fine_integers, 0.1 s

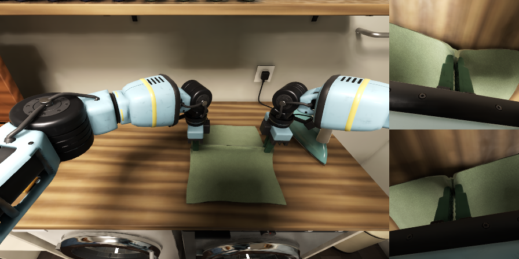R 544 -260 56, 0 1 -100, -100 4 0, 6. L 553 -5 57, 0 -1 -100, 100 -3 0, 5. Base. Head 0 42. Camera 149 0 503, 74 0 -67, 0 -100 0
54440,-26043,5645,-21776,22600,115,603,55258,-470,5697,22469,21900,-64,457,0,0,0,-5,7337

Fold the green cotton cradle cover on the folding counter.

54736,-25680,10415,-21798,22604,18,540,55430,-176,10488,22454,21897,-26,0,-27,9,0,-2,7324
